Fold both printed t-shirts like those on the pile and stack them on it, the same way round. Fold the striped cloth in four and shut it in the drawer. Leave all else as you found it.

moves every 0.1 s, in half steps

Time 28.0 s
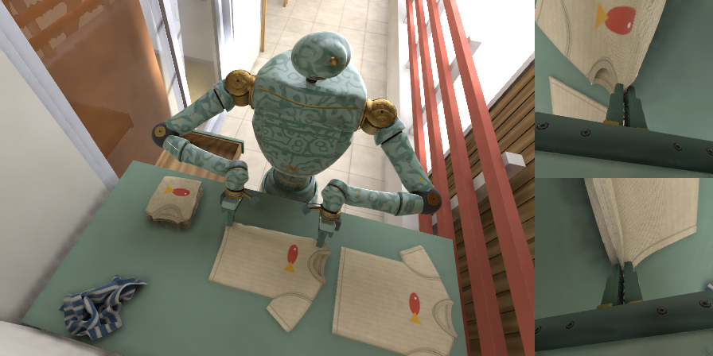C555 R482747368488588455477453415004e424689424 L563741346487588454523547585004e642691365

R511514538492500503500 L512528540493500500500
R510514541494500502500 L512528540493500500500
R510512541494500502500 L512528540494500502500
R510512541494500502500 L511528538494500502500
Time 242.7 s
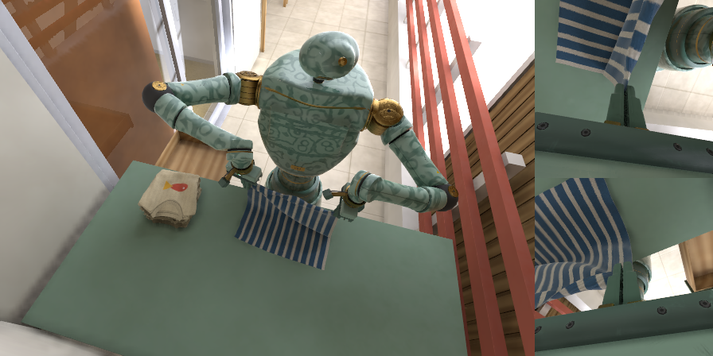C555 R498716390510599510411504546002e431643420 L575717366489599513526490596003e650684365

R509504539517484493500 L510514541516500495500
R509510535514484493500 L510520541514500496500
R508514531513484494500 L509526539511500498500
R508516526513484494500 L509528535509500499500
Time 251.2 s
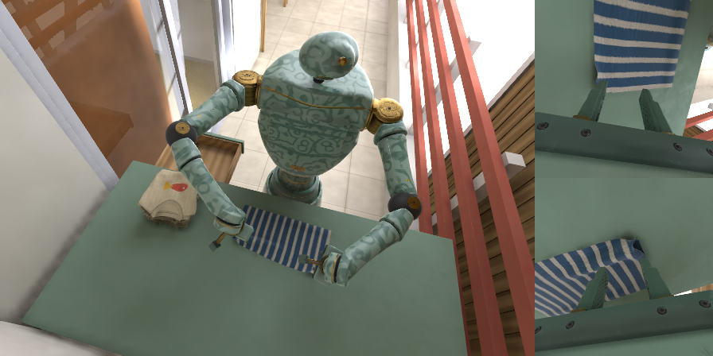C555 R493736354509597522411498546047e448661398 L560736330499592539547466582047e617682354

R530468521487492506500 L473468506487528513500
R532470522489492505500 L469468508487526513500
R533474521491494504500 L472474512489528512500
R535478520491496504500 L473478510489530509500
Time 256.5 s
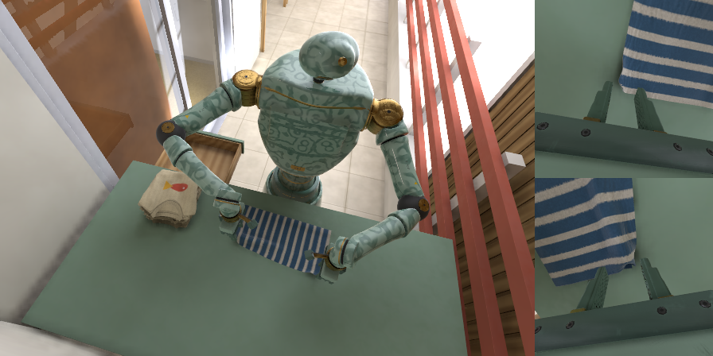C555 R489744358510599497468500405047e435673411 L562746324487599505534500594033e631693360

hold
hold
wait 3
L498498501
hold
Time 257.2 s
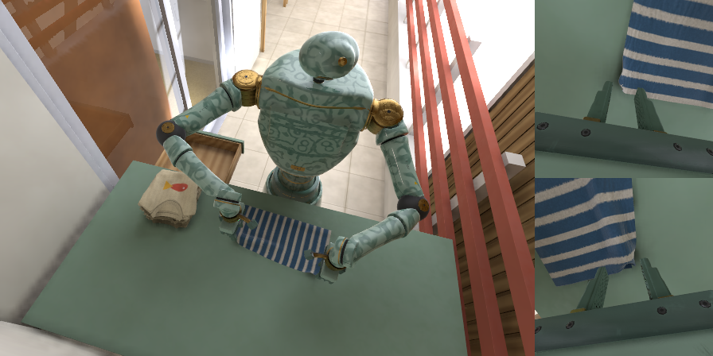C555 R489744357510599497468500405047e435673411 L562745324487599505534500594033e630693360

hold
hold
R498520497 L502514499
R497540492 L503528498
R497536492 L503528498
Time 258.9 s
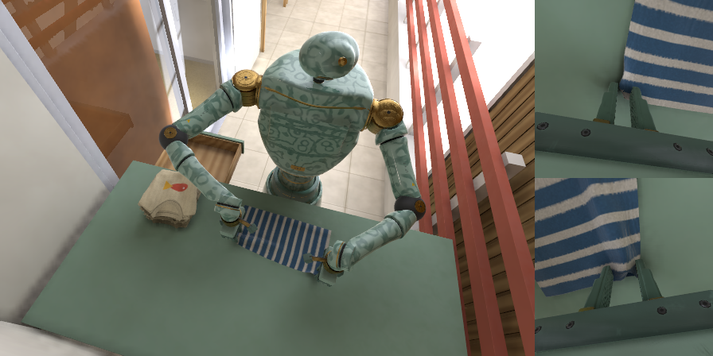C555 R489752358510599497468501405033e436678411 L562752324487599505535500594019e630697361

R502500503 L501500502500500500493
R501500502500500500493
L501498502500500500496
R501498502500500500493
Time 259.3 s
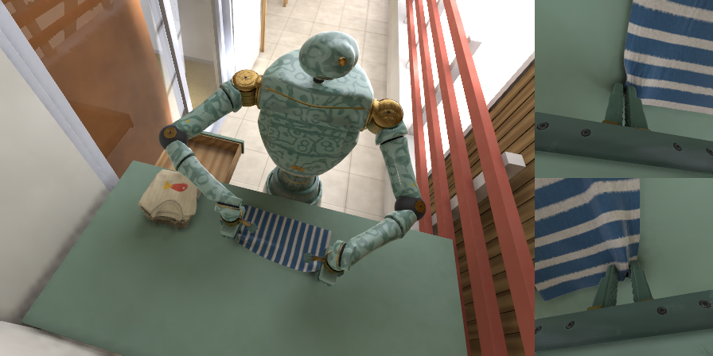C555 R489753358510599497468501405019e436678411 L562752324487599505535500594005e630697361

L500498500500498500497
R500498500500500500495
hold
R500500500500500500497
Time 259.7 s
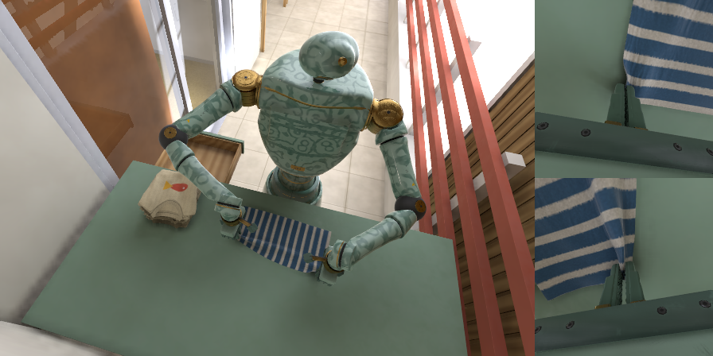C555 R489752359510599497468501405007e436678411 L562752324486599505534500594002e630697361

hold
hold
R499502503
R499502503500500500497
hold
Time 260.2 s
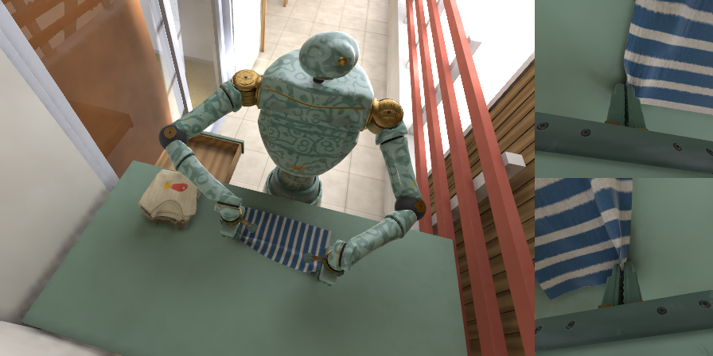C555 R489752358510599497468500405003e436678411 L562752324486599505534500594002e630697361

hold
R501492504 L501492502
R503482508 L502480506
R502474511 L502470511500498500500
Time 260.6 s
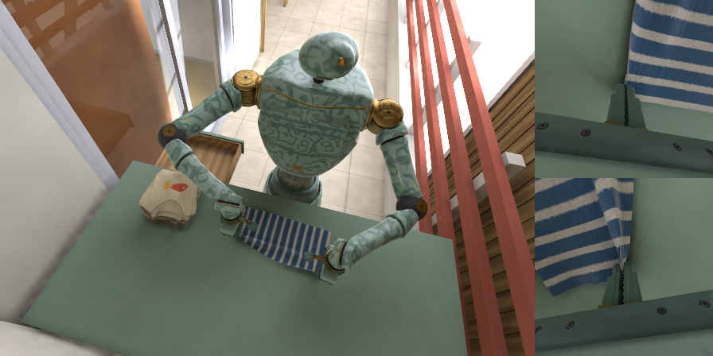C555 R489750359510599497468501405003e435677411 L562750324486599505534500594002e631696361

R502470513 L504464514502496499500
R503470515 L504462517
R504472514503498501500 L505464518502498499500
R505474516 L506466520
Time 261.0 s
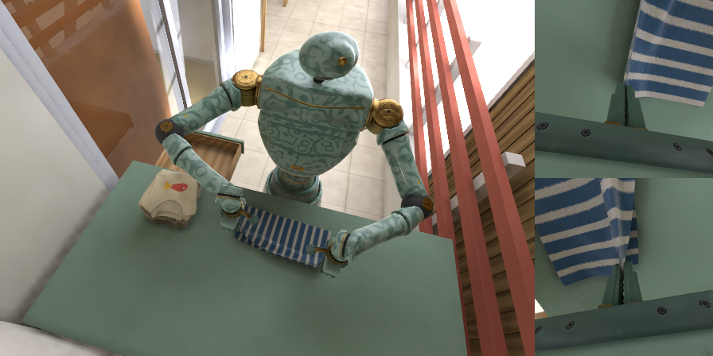C555 R490744362510599498468501405003e434673412 L563742328487599505531499595002e634693360

R505474516502498499500 L506466520503498501500
R504474517502498499500 L504464521
R504472517502498499500 L504464521502498499500
R504472517502498499500 L506466520503498498500
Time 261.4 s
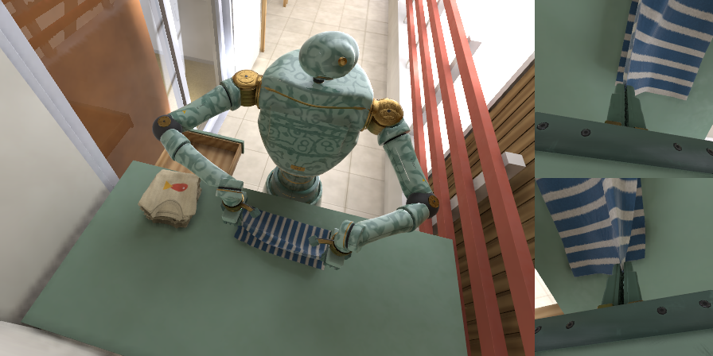C555 R491739365511599499469502405003e432670414 L564735332487599506530499595002e636690360

R503476515503498501500 L505468518
R503480512503498501500 L503472515
R504484509 L503480512
L503490508502498499500
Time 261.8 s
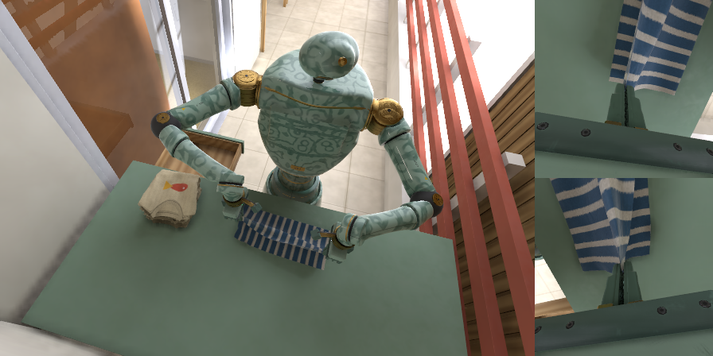C555 R492734368511599501470504405003e432667414 L565730335487599507530497595002e638687360

hold
R498500501
L500498500
L500498500
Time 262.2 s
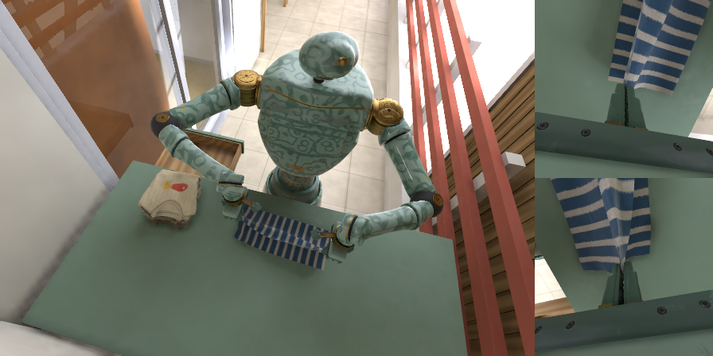C555 R492734368511599501471504405003e432667414 L565729335488599507529496596002e638687360

hold
hold
R502494506 L503494508
R503488512502500499500 L504486517
R505482518 L507478524
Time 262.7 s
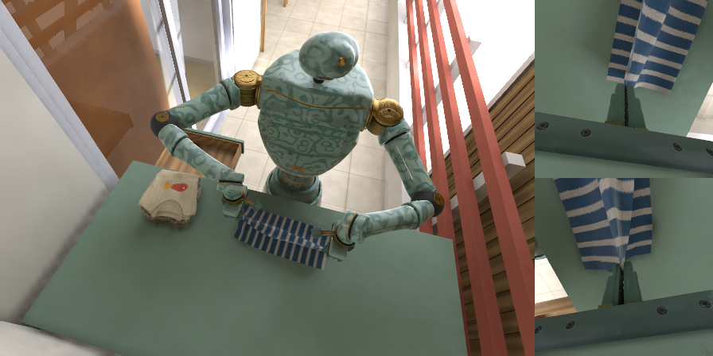C555 R492733369511599501471504405003e431667415 L566728336488599507529496596002e639686360

R507480522 L507474529503500501500
R507480522502498499500 L508474531
R505480523 L509474528
R505480523503500501500 L508474531503500498500
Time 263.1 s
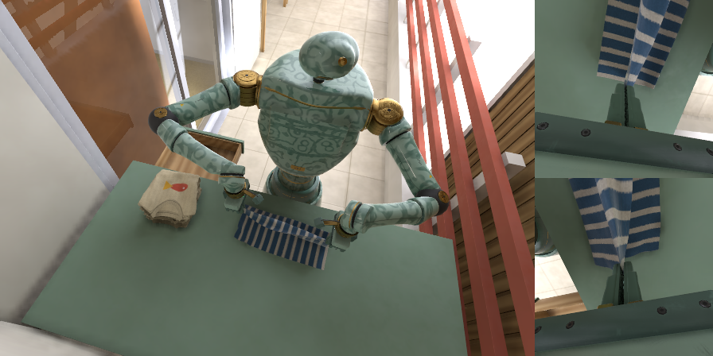C555 R493729374512599502471505404003e430664416 L567723343488599508529496596002e641684360

R505480523503500501500 L508474531
R505480523 L508476531
R507482524503500498500 L508476531503500501500
R508484526504500499500 L508478533504500499500
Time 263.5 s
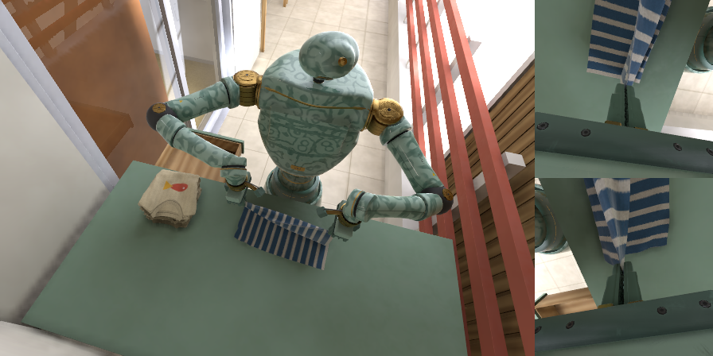C555 R494725378512599504471507404003e429661418 L569717349488599510529494595002e643682361

R509486528504500499500 L509480535504500499500
R507488529506500498500 L510484537504500499500
R507488529506500498500 L511486538506500498500
R507492529506500498500 L510488537
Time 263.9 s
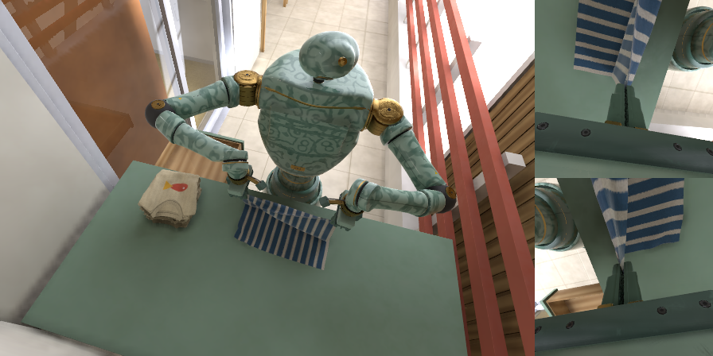C555 R496722384513599507471511405003e428659419 L571714357489599513529491595002e645681361

R508494531506500498500 L510490537504500499500e506508506
R509496532506500498500 L511494538506500498500
R509498535508500497500 L510496541508500497500
R509504535511500498500 L509502539508500497500
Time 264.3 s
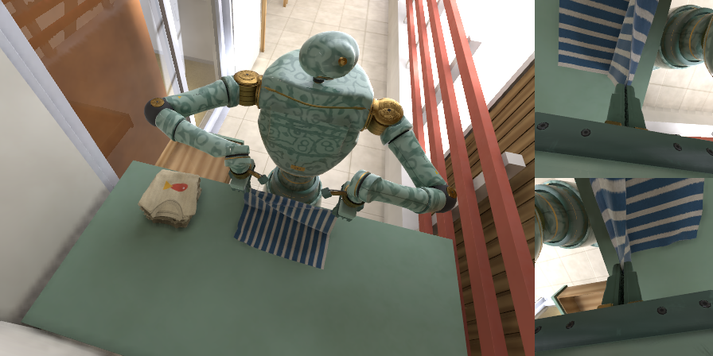C555 R498721390514598511471515405003e427659420 L573712364490598516529488595002e647683363

R508508533511500498500 L509508539508500497500
R509512532512500497500 L511512538509500496500
R509516532512500497500 L512516536511500498500
R508522531511500498500 L509520532509500499500
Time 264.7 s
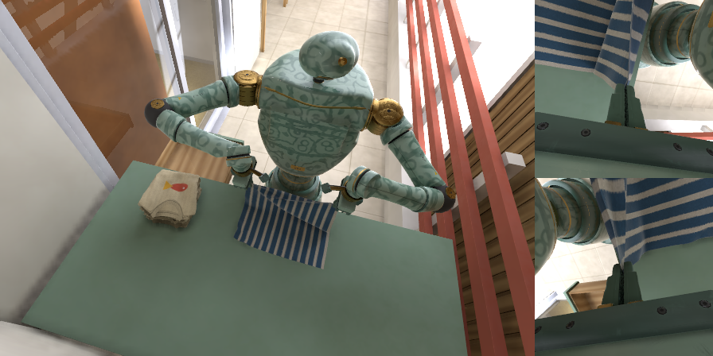C555 R500724398516597520471524407003e427661420 L575715373492597523528480594002e648686364

R507522529508500497500 L508522531506500498500
R507518524508500497500 L507520524506500498500
R505514518506500498500 L505514518
L501506509
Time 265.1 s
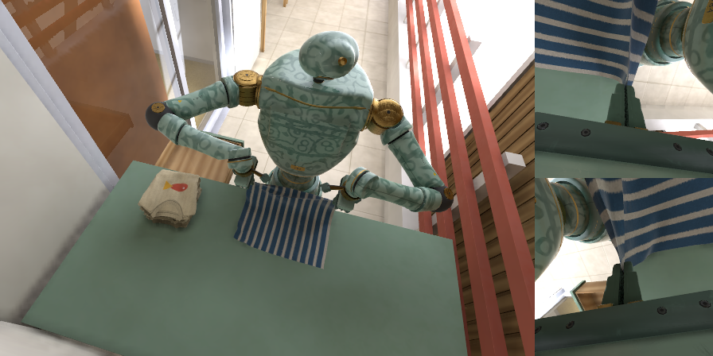C555 R501728403518595525472529409003e427664421 L577719378492596527528476593002e650689366

L501502504502500499500
hold
L500498500
hold
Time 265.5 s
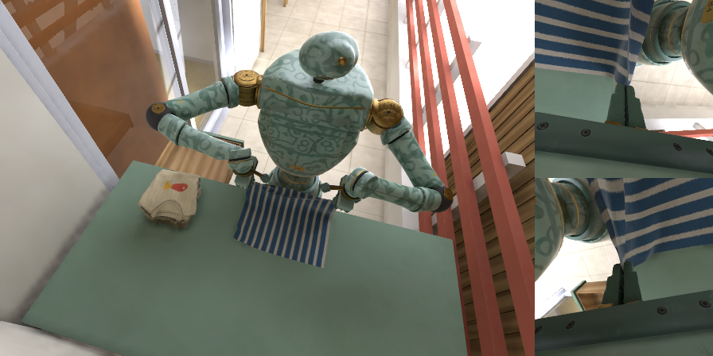C555 R501728403518595525472530409003e427664421 L577719379493596527528476593002e650689366

hold
hold
hold
R498506494 L499500491
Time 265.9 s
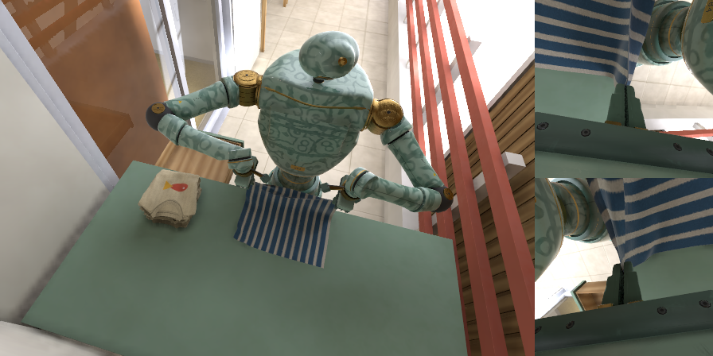C555 R501728403518595525472530409003e427664421 L577719379493596527528476593002e650689366

R497510488497500499500 L498500479
R494508480496500501500 L496500469
R491504472494500502500 L494498466
R492500469494500502500 L492498462
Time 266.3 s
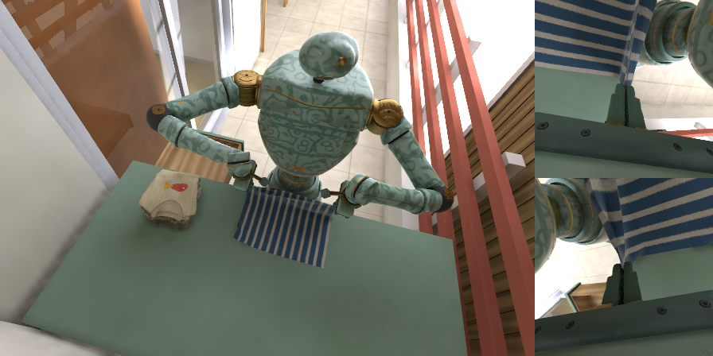C555 R500730399517596523472527408003e427665420 L576719373493596528528475593002e649688365

R492496469492500503500 L491498461
R491496468492500503500 L489500462
R492498469492500503500 L490502463
R492500469492500503500 L491506465
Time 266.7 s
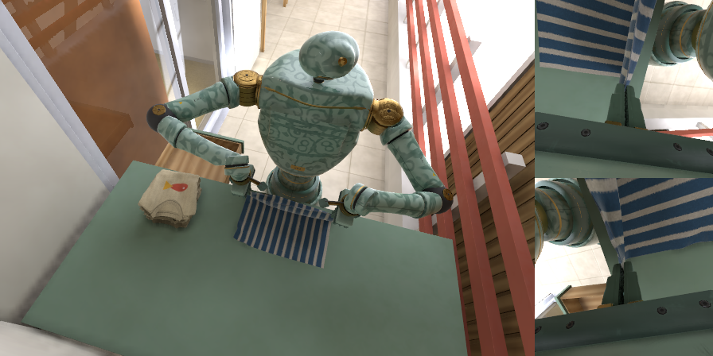C555 R498730392516597517471521407003e428664419 L574720364493596528528475593002e646686363

R493502471494498502500 L491508465
R494506473494500502500 L491514465500500500500
R493508476494500502500 L491518468502500499500
R493510478494500502500 L491518468
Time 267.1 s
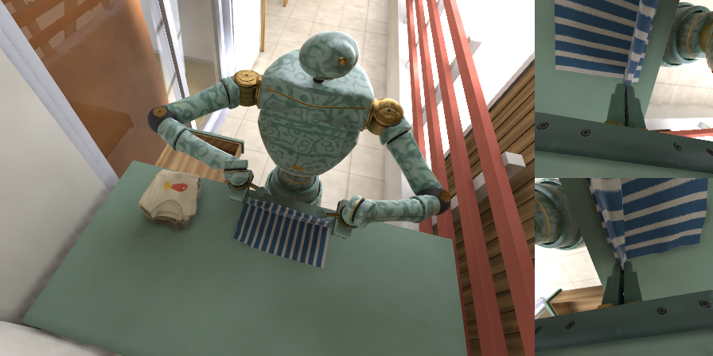C555 R496731386514598513471517406003e429665418 L572723357493596529528474592002e643686362

R494510480494500502500 L491520468502500499500
R496512479494500502500 L493522471
R496514479494500502500 L493522471503500501500
R495516482493500500500 L494526473
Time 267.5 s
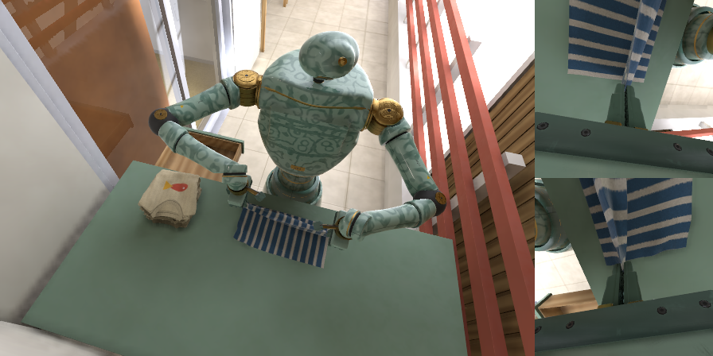C555 R495734381513599509471512405003e430667417 L570727350494595531528472592002e640686360

R494518480493500500500 L493528476503500498500
R494518480494500502500 L493528478503500498500
R496520483494500502500 L496528479504500499500
R496520483494500502500 L497530481504500499500
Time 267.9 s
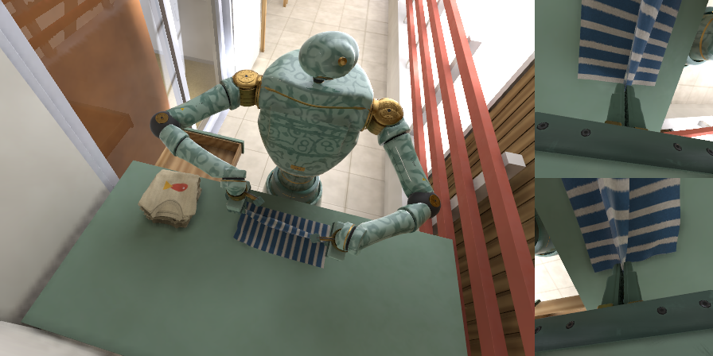C555 R494738377512599504471508405003e430670417 L569734344495594534528469591002e636688359

R496520483494500502500 L494532480504500499500
R496522486494500502500 L494532480506500498500
R496522486494500502500 L495532482506500498500
R496520486 L496532483506500498500
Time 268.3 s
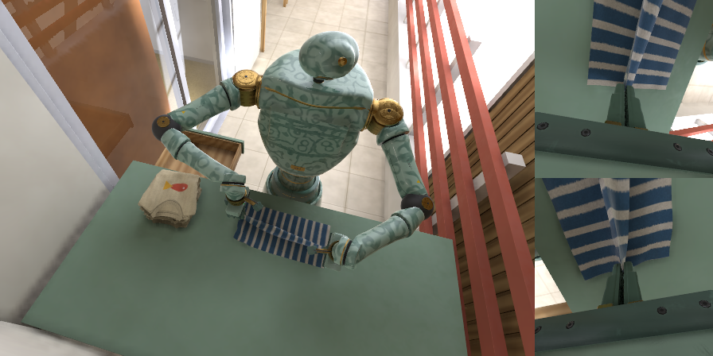C555 R493743373511599500471504404003e431673416 L567741340495592538528464589002e631690358

R497518488496500501500 L496532486508500497500
R499516491494500502500 L496526491
R498512494 L497518492503500498500
hold
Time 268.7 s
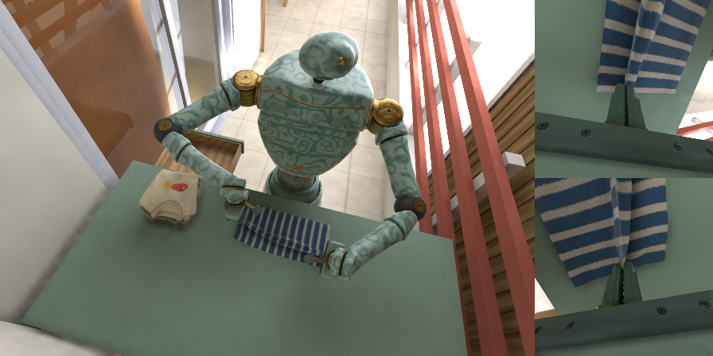C555 R492747371510599498471501404003e431675416 L567747337497591542527460588002e626691358

hold
hold
hold
R501500497 L501502497503500501500
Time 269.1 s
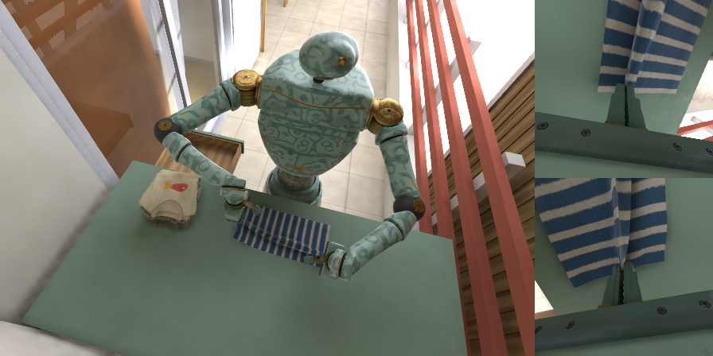C555 R492747371510599498471501404003e431675416 L567747337497590543527460587002e626691358

R499502496 L498506494504500499500
R498502494 L497506492506500498500
R498502494 L499506491
R500502493 L500506493503500498500
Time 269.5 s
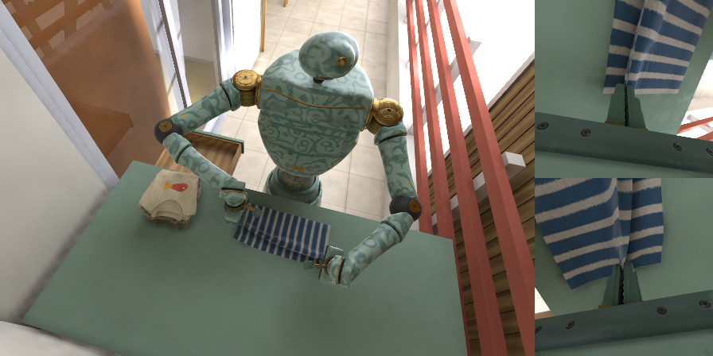C555 R492748369510599498471501404003e432676415 L566749335498589546527456586002e622691357

R501502494 L498506494503500498500
R498502494 L497506492504500499500
R498502494 L500506493504500499500
L499502496
